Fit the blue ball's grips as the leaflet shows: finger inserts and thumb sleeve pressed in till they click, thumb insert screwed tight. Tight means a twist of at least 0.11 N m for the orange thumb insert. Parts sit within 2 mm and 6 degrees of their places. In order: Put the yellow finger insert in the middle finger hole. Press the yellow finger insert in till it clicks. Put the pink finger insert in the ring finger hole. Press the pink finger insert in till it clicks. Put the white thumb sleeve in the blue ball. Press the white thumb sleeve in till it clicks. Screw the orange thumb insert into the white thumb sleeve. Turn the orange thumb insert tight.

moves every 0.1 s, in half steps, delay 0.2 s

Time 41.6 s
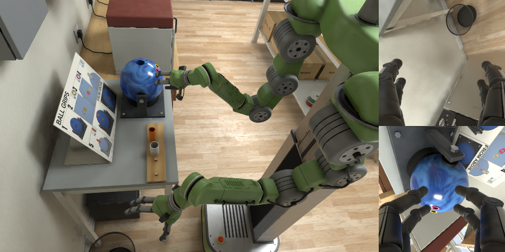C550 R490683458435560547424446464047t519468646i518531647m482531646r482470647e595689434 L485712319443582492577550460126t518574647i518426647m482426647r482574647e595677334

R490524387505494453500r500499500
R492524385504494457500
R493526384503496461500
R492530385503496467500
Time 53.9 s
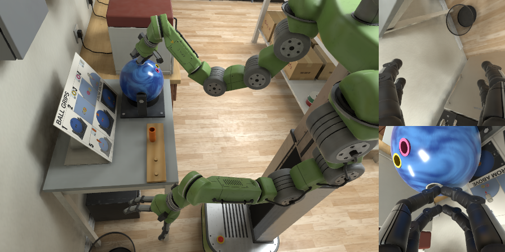C550 R463670482458584535439503421000t519491646i518506646m482507646r482493646e548666446 L484712320443582492577549460126t518574647i518426647m482426647r482574647e595677334

R523520419507424473500m500505500
R520522429508422471500
R518522434507420473500
R517522436507418473500
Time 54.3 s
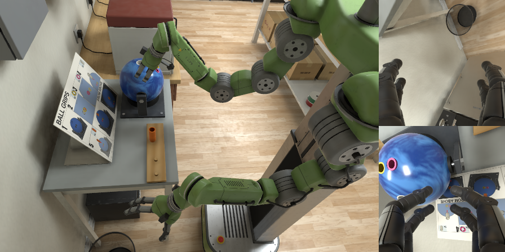C550 R469673460459589520484515402029t519478647i518522647m482523647r482478647e553667440 L485712319443582492577549460126t518574647i518426647m482426647r482574647e595677334

R517522436507418473500
R518524434507420473500
R519530432509422473500
R519536431508424475500
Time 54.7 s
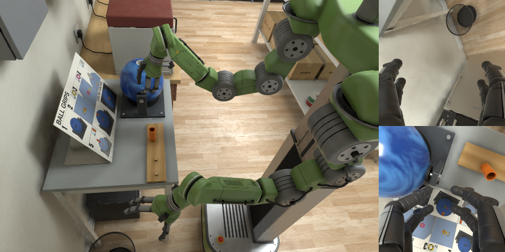C550 R472678446471596504547517413030t519477647i518523647m482523647r482477647e553663438 L485712319443582492577549460126t518574647i518426647m482426647r482574647e595677334

R521546425506428477500
R523556421505436479500
R519564431505452485500
R515566448503468491500
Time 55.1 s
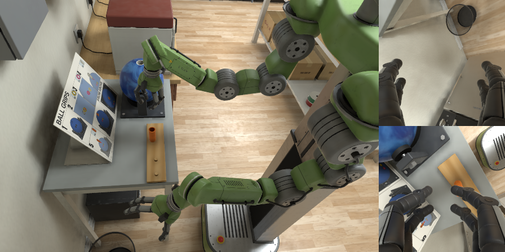C550 R477687430490600499589508455030t519477647i518523647m482523647r482477647e553657432 L485712319443582492577549460126t518574647i518426647m482426647r482574647e595677334

R510552470502482494500
R506534489501490498500
R503516499
hold
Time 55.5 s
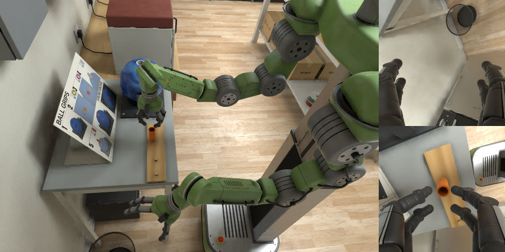C550 R480701418500600501598500481030t519477647i518523647m482523647r482477647e553661427 L485712319443582492577549460126t518574647i518426647m482426647r482574647e595677334

hold
hold
hold
hold
R503498503
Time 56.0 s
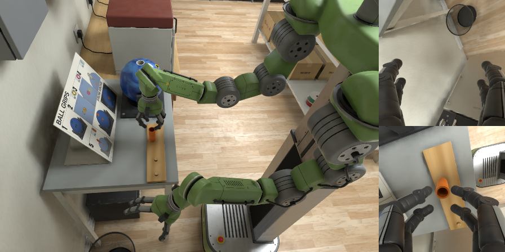C550 R480703417500600501599500483030t519477647i518523647m482523647r482477647e554662427 L485712319443582492577549460126t518574647i518426647m482426647r482574647e595677334

hold
hold
hold
R503514499
R503530499
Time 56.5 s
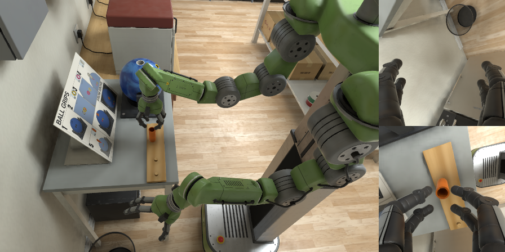C550 R480703418500600501599500483030t519477647i518523647m482523647r482477647e554662427 L485712319443582492577549460126t518574647i518426647m482426647r482574647e595677334

R503538497
R503538499t500504500i500497500m500497500r500503500
R503530499t500506500i500495500m500495500r500505500
R503522499t500506500i500495500m500495500r500505500
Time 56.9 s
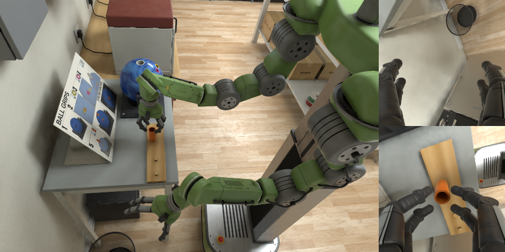C550 R480710417500600501599500483029t519477647i518523647m482523647r482477647e554665427 L485712319443582492577549460126t518574647i518426647m482426647r482574647e595677334

R502510501t500506500i500495500m500495500r500505500
R504502501t500506500i500495500m500495500r500505500
Rt500506500i500495500m500495500r500505500
Rt500506500i500495500m500495500r500505500
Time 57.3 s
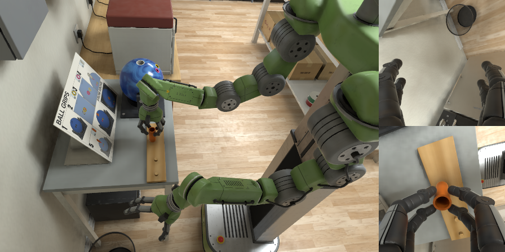C550 R480714417500600501599500483016t519485647i518517647m482517647r482483647e555667427 L485712319443582492577549460126t518574647i518426647m482426647r482574647e595677334

Rt500506500i500495500m500495500r500506500
Rt500500499i500495500m500499500r500506500
R502496501t500499499i500499499m500500499r500503499
R502486501t500508497i500490496m500490496r500509496
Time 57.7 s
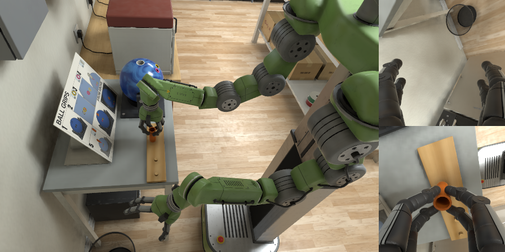C550 R481714417500600501599500483005t519491648i518512647m482513647r482488647e555668427 L485712319443582492577549460126t518574647i518426647m482426647r482574647e595677334

R506468502t500516494i500482491m500480491r500518491
R515442511498494499500t500519491i500476487m500474487r500524487
R521420526500486500500
R516406548500474500500
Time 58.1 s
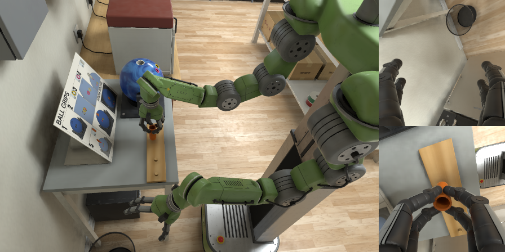C550 R481709418500600501599500483000t519494646i518510646m482510646r482492646e555666427 L485713319443582492577549460126t518574647i518426647m482426647r482574647e595677334

R505402565501464498500m500478489
R495404576501452498500i500479489
R487410580501440498500
R483418581501432498500
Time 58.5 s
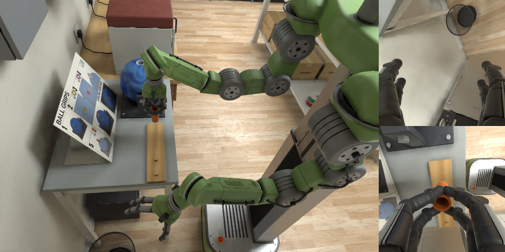C550 R483689429499600500600501506000t520497645i518508645m482508645r482492646e556655431 L485712319443582492577549460126t518574647i518426647m482426647r482574647e595677334

R484424579500426500500
R483428581500424500500
R481430582500424500500
R477432585500426500500e461436540
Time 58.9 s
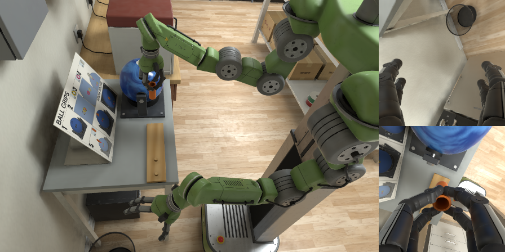C550 R479671447500600500583500556000t520497645i518508645m482508645r482492646e552636438 L484713319443582492577549460126t518574647i518426647m482426647r482574647e595677334

R475436591500432500500e457446545 Le498498499
R471440598499442502500
R468448601501452503500e454450554 Le498504499
R469470597501466503500
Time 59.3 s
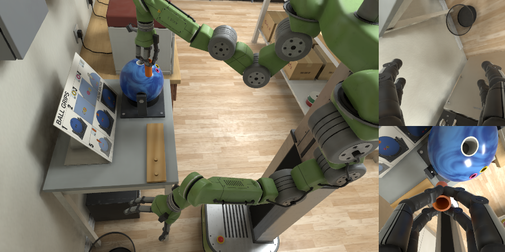C550 R473657466501600499543500590000t520497645i518508645m482508645r482492646e545621447 L485712319443582492577550460126t518574647i518426647m482426647r482574647e595676334

R474494584501478503500
R485514552501488503500
R495524520501494503500i500478489
R502518501
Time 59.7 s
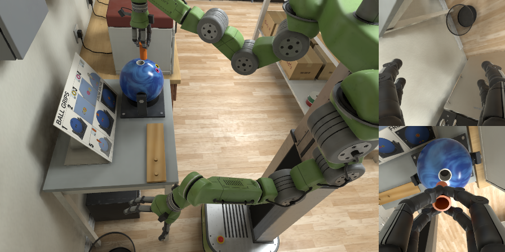C550 R466652487501600499521501598000t520497645i518508645m482508645r482492646e536611458 L484712319443582492577549460126t518574647i518426647m482426647r482574647e595677334

R503504497t498509496i500485494m500485494r500515493
Ri500485493m500485493
R503498497502500501500
hold
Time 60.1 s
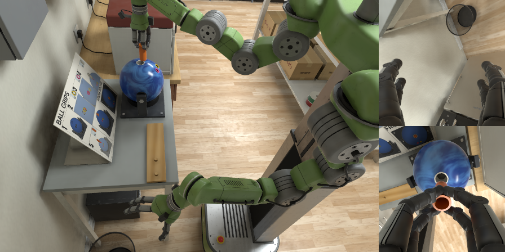C550 R466655488500600499519501598000t520496645i518508646m482509646r482492646e535614460 L485712319443582492577549460126t518574647i518426647m482426647r482574647e595677334

hold
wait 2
R503498497
R504498495
hold
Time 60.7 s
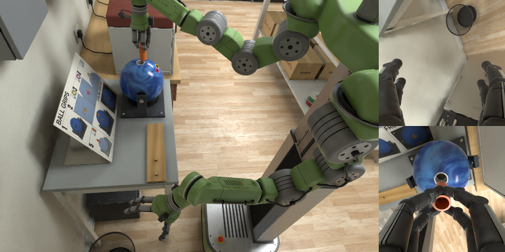C550 R466655488500600500519500598000t520496646i518508646m482509646r482492646e535614460 L485712319443582492577549460126t518574647i518426647m482426647r482574647e595677334

hold
hold
R494502500501500498500
R485506501501500496500
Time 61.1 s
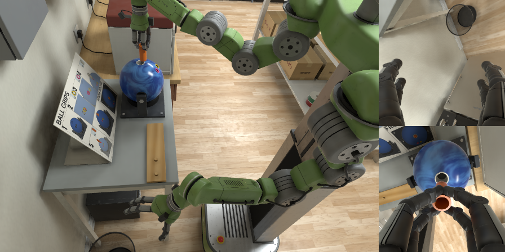C550 R466655487500600500519500598000t520496646i518508646m482509646r482492646e535614459 L485712319443582492577549460126t518574647i518426647m482426647r482574647e595677334

R485510501
R489514501t498511494i500483491m500482491r500518491
R496516501502500501500i500481490m500481490r500519490
R501516498t498512494
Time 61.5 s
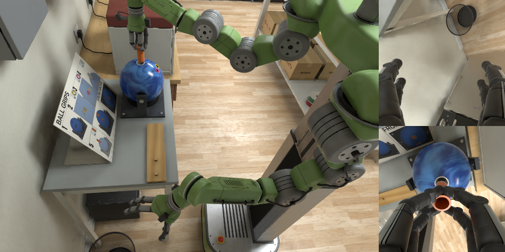C550 R463658488502600500519499598000t520496646i518508646m482509646r482492646e532614460 L485712319443582492577549460126t518574647i518426647m482426647r482574647e595677334

R503516497i500482491
R505516498t498509495i500485493m500485493r500515492
R504522499
R503528499
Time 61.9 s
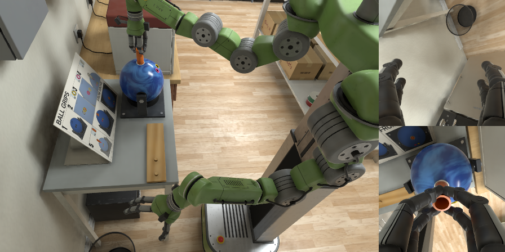C550 R462662488502600501519499598000t520497645i518508645m482509646r482492646e531617460 L485712319443582492577549460126t518574647i518426647m482426647r482574647e595677334

R503532499
R503534499
R503530499r500516493
R503522497
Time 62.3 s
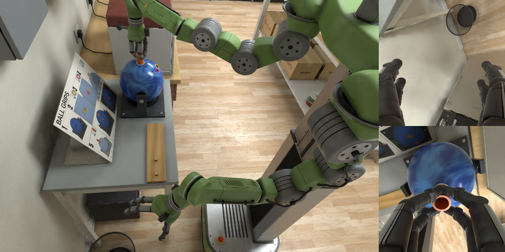C550 R462669488502600501519499598000t520496645i518508645m482509646r482491646e531621460 L485712319443582492577549460126t518574647i518426647m482426647r482574647e595677334

R505514498
hold
Rt498511494i500483491m500483491r500518491
Rt498513493i500480490m500480490r500521489
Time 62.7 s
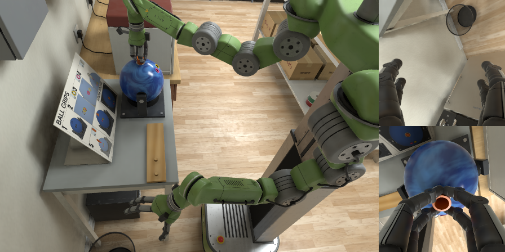C550 R462673488502600501519499598000t520496645i518508645m482509646r482491646e532625460 L485712319443582492577549460126t518574647i518426647m482426647r482574647e595677334

R503502497500504500500t498514493i500478489m500478489r500523488
R503502497500526500500
R503502499500552500500
R503502499502578501500
R503502497502596501500
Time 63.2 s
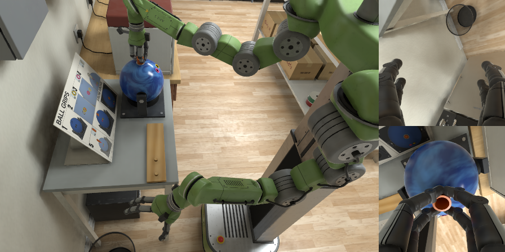C550 R462673488502600501528498596000t520497645i518508645m482508645r482492645e532626460 L485712319443582492577549460126t518574647i518426647m482426647r482574647e595677334

R503502497502602501500
R503502499502604501500m500478488
R503502499502604501500
R503502497502604501500
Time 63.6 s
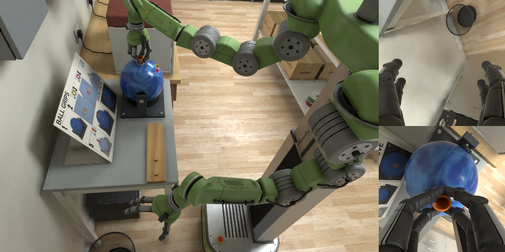C550 R462673488502600501581498558000t520497645i518508645m482508645r482492645e531629460 L485712319443582492577549460126t518574647i518426647m482426647r482574647e595677334

R503502497502606501500e496504499 Le498502499
R503502497502604501500t498514492
R503502497503604499500e496500499 Le498502499
R503502497503606499500e494498498
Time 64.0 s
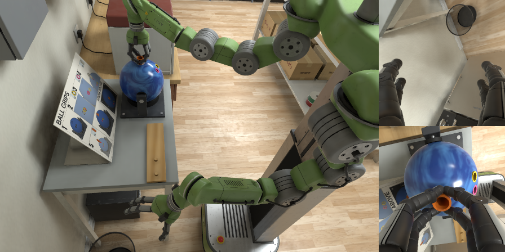C550 R462673488501600501599499483000t520497645i518508645m482508645r482492645e531632461 L485712319443582492577549460126t518574647i518426647m482426647r482574647e595677334

R503502497502604501500e498496499 Le496504499
R503502497502604501500
R503500497503604499500e494502500
R501500496503604499500e496494499 Le498502499
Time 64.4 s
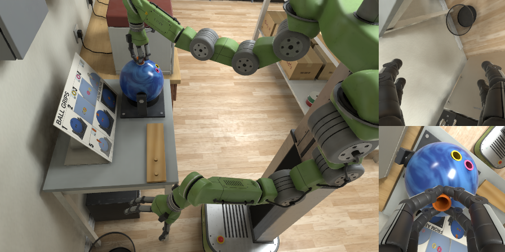C550 R462673488501600500558500418000t520497645i518508645m482508645r482492645e531632461 L485712319443582492577549460126t518574647i518426647m482426647r482574647e595678334

R501500496503604499500
R503500497502604501500
R503500499502602501500
R503500499502602501500m500479489
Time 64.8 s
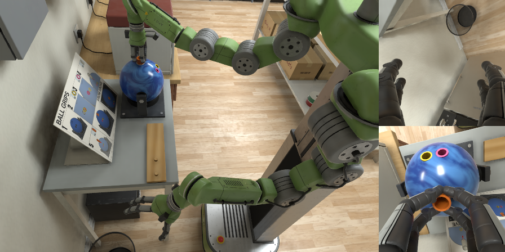C550 R462673488502600501482501402000t520497645i518508645m482508645r482492646e530632460 L485712319443582492577549460126t518574647i518426647m482426647r482574647e595678334

R503500497502604501500
R501500498502604501500
R501500498502602501500
R503498499502602501500
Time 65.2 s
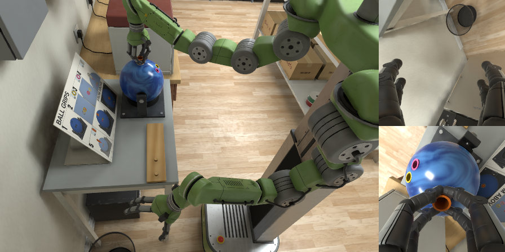C550 R462673488501600501418502443000t520497645i518508645m482508645r482492646e529636461 L485712319443582492577549460126t518574647i518426647m482426647r482574647e595678334

R503498499502602501500
R503498499502604501500
R503498497502604501500
R503498497502600501500
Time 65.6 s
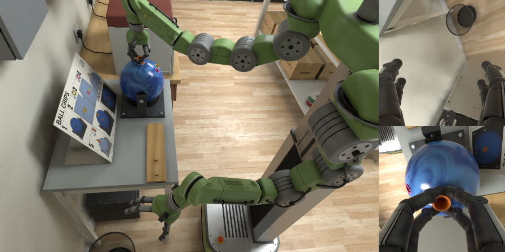C550 R462673488502600501402502518000t520497645i518508645m482508645r482492646e528638461 L485712319443582492577549460126t518574647i518426647m482426647r482574647e595678334

R503498497502584501500
R503498497502564501500
R503498497502536501500
hold
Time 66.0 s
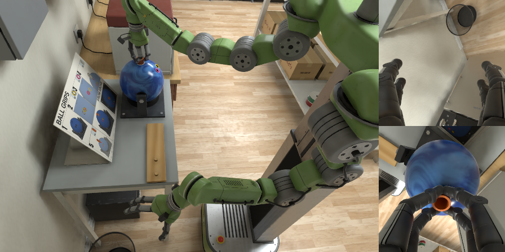C550 R462673488502600501439501579000t520497645i518508645m482508645r482492646e528637461 L485712319443582492577549460126t518574647i518426647m482426647r482574647e595678334

R503498497500502500500
hold
hold
Rt499513492i500479489r500522488
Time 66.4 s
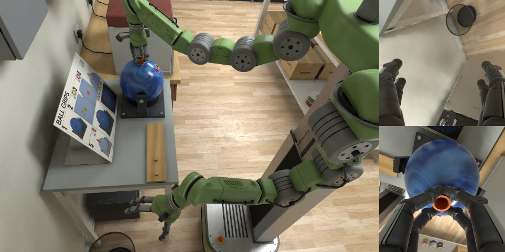C550 R462673488502600501453500588000t520497645i518508645m482508645r482492646e528637461 L485712319443582492577549460126t518574647i518426647m482426647r482574647e595678334

Rt499507495i500486493m500486493r500515492
Rt499494499i500500498m500500498r500501498
Rt499486502i500510501m500510501r500491501
Rt499485502i500512502m500511501r500490501
Rt498486502i500513502m500511502r500489501
Rt499495501i500506501m500505501r500493501
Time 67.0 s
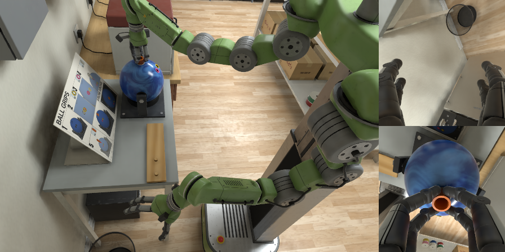C550 R462673488502600501453501588008t520488646i518512645m482513645r482487646e528637461 L485712319443582492577549460126t518574647i518426647m482426647r482574647e595678334

Rt499500500i500501500m500501500r500498500
Rt500502500m500499500r500501500
hold
Ri500499500
Rr500501500
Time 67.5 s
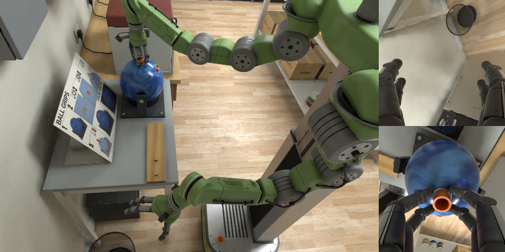C550 R462673488502600501453500588023t518481647i518520647m482519646r482480647e528637461 L485712319443582492577549460126t518574647i518426647m482426647r482574647e595678334

R503498499500496500500
R504498499499476502500
R505496498498454506500
R505498498497432503500
R505498498499416502500
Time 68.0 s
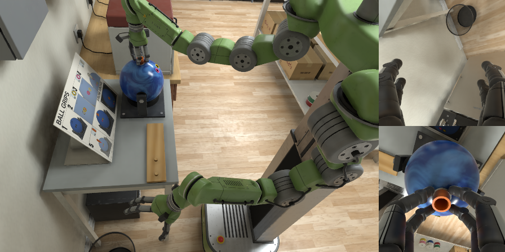C550 R462673488502600501446500584022t518481647i518519646m482519646r482481647e529637461 L485712319443582492577549460126t518574647i518426647m482426647r482574647e595678334

R505498498500410500500
R503498497500408500500
R503498499500408500500
R503498499500410500500t500503500i500497500m500497500r500503500
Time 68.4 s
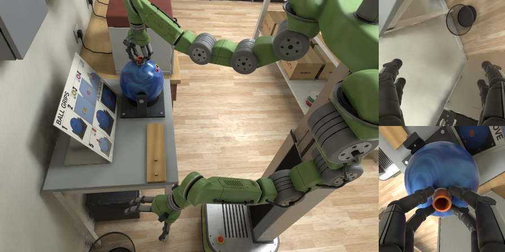C550 R462673488500600500408500539022t518481647i518519646m482519646r482481647e530637461 L485712319443582492577549460126t518574647i518426647m482426647r482574647e595678334

R503496499500424500500t500505500i500495500m500495500r500505500
R503496497500442500500t500505500r500505500
R505498498500468500500t500505500i500495500m500495500r500505500
Rt500505500i500495500m500495500r500505500
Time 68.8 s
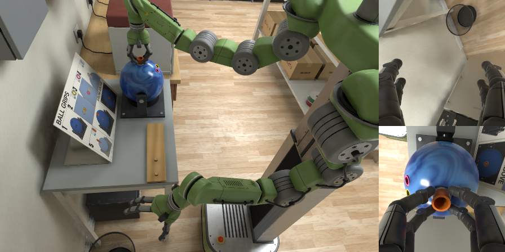C550 R462673488500600500403500474017t518484647i518517647m482517647r482483647e531634461 L485712319443582492577549460126t518574647i518426647m482426647r482574647e595678334

R503498499t500505500i500495500m500495500r500505500
Rt500501500i500495500m500499500r500506500
Ri500494500r500506500
Ri500494499r500507499
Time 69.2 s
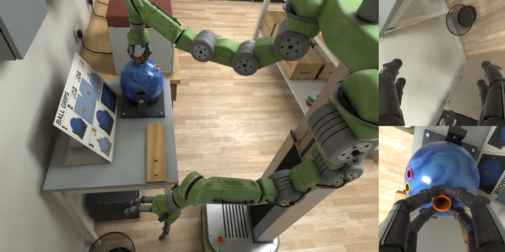C550 R462673488500600500408500461007t518489647i518512647m482512647r482488647e531634461 L485712319443582492577549460126t518574647i518426647m482426647r482574647e595678334

R503500497500502500500t500503499i500496498m500497499r500505498
R503500497500514500500t500509496i500488494m500488495r500513493
R503500499500526500500t500515493i500479489m500479490r500522488e498498499
R503500499500532500500t500518491i500475486m500475487r500526485
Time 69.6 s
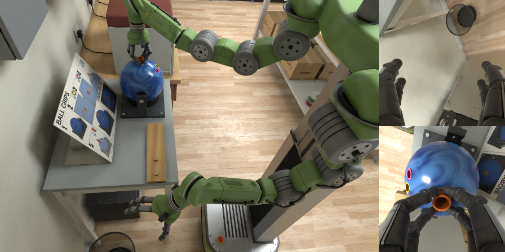C550 R462673488500600500408500462006t518488647i518510648m482512647r482489648e531634461 L485712319443582492577549460126t518574647i518426647m482426647r482574647e595678334

R503500497500530500500m500478489r500525487
R503500497500522500500m500478488
R503500497500512500500r500524487
R503500497500510500500
